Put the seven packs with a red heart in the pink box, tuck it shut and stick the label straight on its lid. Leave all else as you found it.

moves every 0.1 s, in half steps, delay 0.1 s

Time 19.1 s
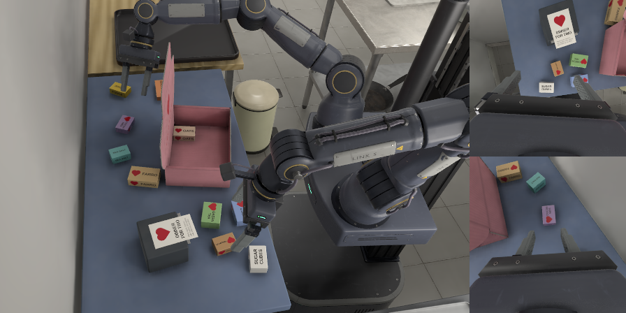C547 R435714503486577437402501522052e521667551 L511691380466594500501500600110e607615389

hold
hold
hold
hold
R500510490
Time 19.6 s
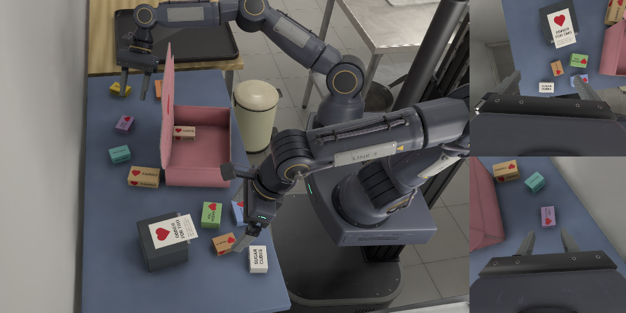C547 R435715502486577437402500522052e521667551 L511691380466594500501500600110e607615389

R496526475
R492544460
R491554454
R492548460
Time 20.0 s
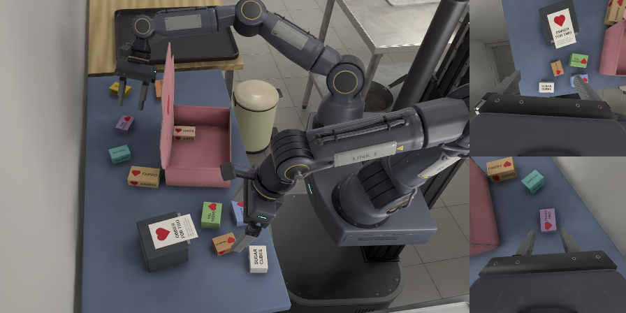C547 R434722496486577437402500522052e519670548 L511691380466594500501500600110e607615389

R495532471
R498514488500500502500
hold
R502498500
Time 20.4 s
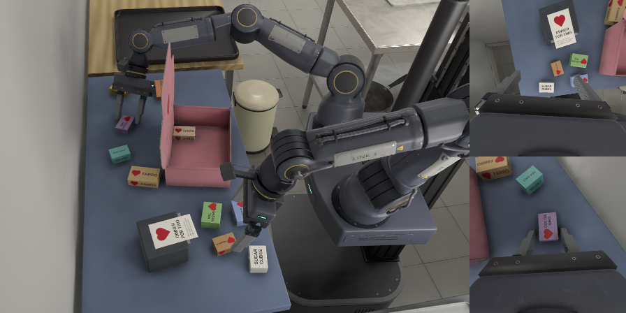C547 R432729491486576437402500522052e517674545 L511691380466594500501500600110e607615389

R502496500500500500497
hold
R502498500
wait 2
R502498500500500500497
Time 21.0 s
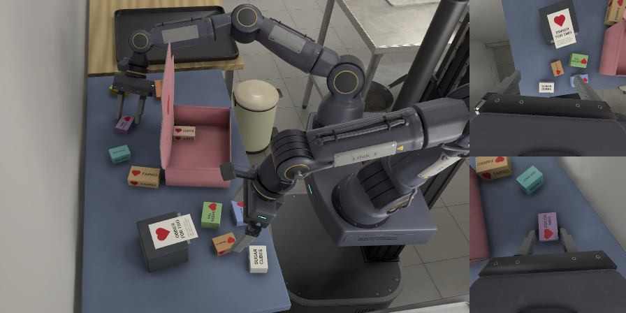C547 R432729491486577437402500522049e517674545 L511691380466594500501500600110e607615389

hold
R502498500500500500497
hold
R502498500500500500497
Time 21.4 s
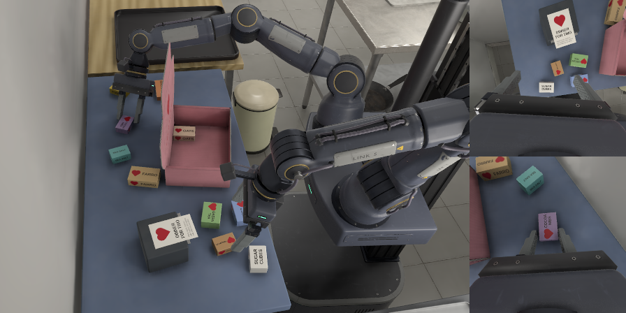C547 R432729491486577437402500522043e517674545 L511691380466594500501500600110e607615389

hold
R502498500500500500497
hold
R500498500500500500497
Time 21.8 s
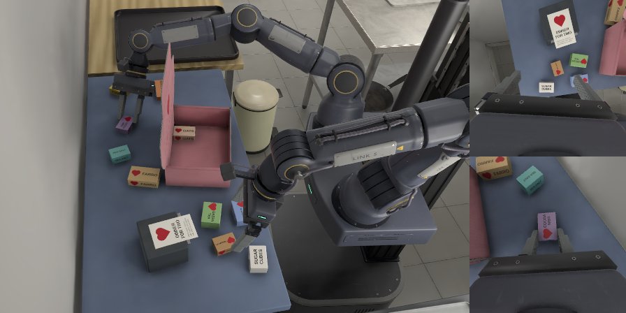C547 R432729491486577437402500522038e517674545 L511691380466594500501500600110e607615389

hold
R502498498
R504496501
R503484509
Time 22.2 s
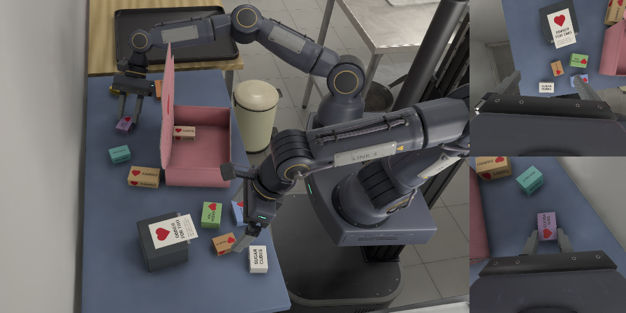C547 R432729491486577437402500522037e517674545 L511691380466594500501500600110e607615389

R505470521
R508452538
R510440552
R510436564
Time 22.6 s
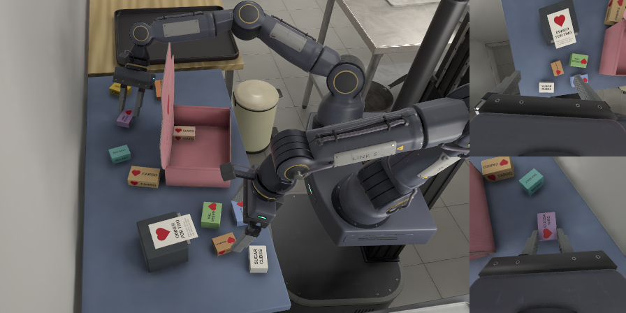C547 R433721497486577437402500522037e519669548 L511691380466594500501500600110e607615389

R512440573
R514444573
R513450567
R509460554
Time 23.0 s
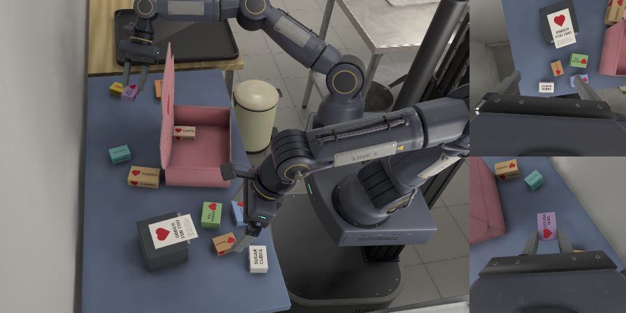C547 R436709512486577437402500522037e523665553 L511691380466594500501500600110e607615389

R506474536
R503486517
R503494505
hold
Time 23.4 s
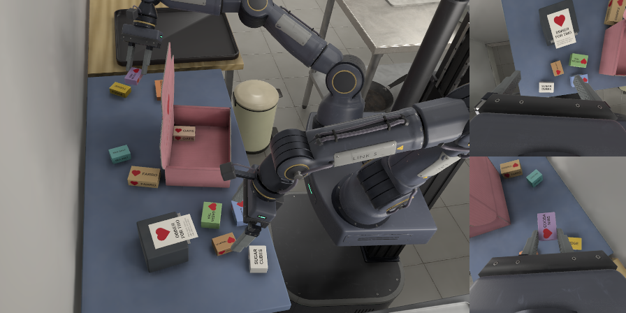C547 R437704518486577437402500522037e523665553 L511691380466594500501500600110e607615389

hold
R520496503500506500500
R542496505502514498500e554456556
R563494509505524497500
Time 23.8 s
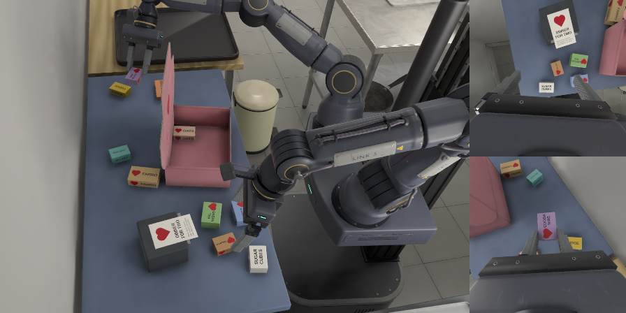C547 R439704519484577438403501525037e529660559 L511691380466594500501500600110e607615389

R578494509505528495500
R589494511505530495500
R598494510505534493500
R602494511505536493500
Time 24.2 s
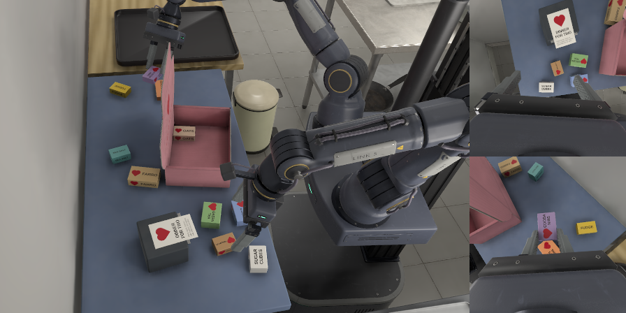C547 R456703521474580445411502545037e550642567 L511691380466594500501500600110e606615389

R604496511505536493500
R600498509505534493500
R593496503506534491500
R578496493506534491500
